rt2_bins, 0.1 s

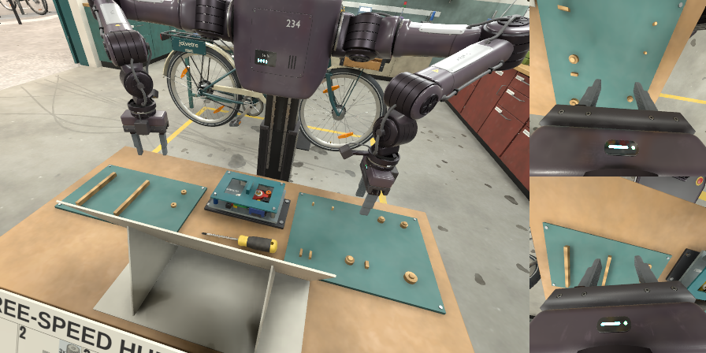R 345 -315 108, 0 0 -100, -33 94 1, 60. L 363 308 108, 0 -1 -100, -99 -11 0, 60. Base. Camera 908 144 548, -78 -15 -61, -25 97 8

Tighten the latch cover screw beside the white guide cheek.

0 129 119 127 128 128 128 115 126 136 127 128 127 141 117 128 128 128
